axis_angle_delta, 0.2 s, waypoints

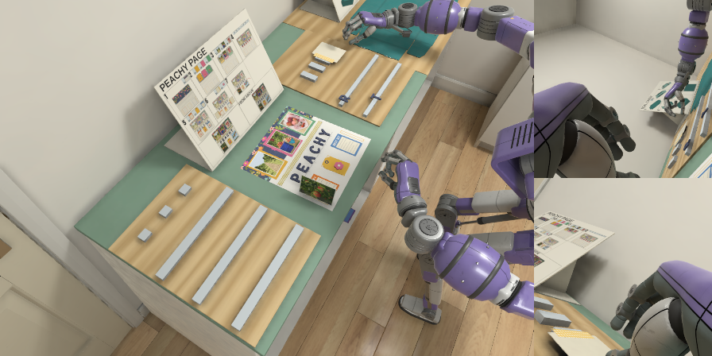R 692 -316 67, 55 47 -69, 59 37 72, 20, tips 15 29 125, 24 64 125, 6 65 125, -10 40 66. L 393 250 131, 69 -47 -55, -6 72 -69, 22, tips 15 -28 125, 24 -66 126, 6 -65 126, -10 -40 66. Base. Camera 395 926 947, 26 -51 -82, -89 -46 0

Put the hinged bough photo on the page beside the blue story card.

right position: 0.0 0.0 0.0; gripper: 2.1; thumb: 0.0 -0.1 0.0; index: 0.0 0.0 0.0; ring: 0.0 0.0 0.0
left position: 0.0 0.0 -0.1; rotation: -0.38 0.92 -0.11 0.1; gripper: 2.2; thumb: 0.0 0.0 0.0; index: 0.0 0.0 0.0; middle: 0.0 0.0 0.0; ring: 0.0 0.0 0.0
base: -0.3 -2.2 1.3
